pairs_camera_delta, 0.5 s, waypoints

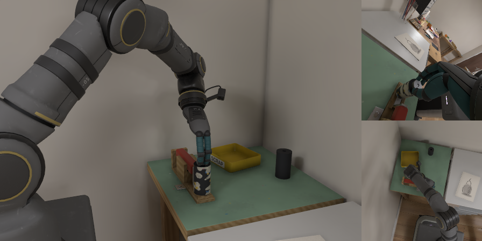R 46 84 751, 2 96 27, 8 27 -96, 16, tips 14 24 104, 21 53 105, 5 53 105. Base. Camera 388, -2 -96 -28

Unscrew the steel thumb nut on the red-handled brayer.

position x=+0 y=-1 z=+0 rotation rx=-0.5 ry=-30.2 rz=-8.5 grip=-16 thumb thumb_x=+1 thumb_y=+31 thumb_z=-14 index index_x=-3 index_y=-17 index_z=-7 middle middle_x=-1 middle_y=-14 middle_z=-7
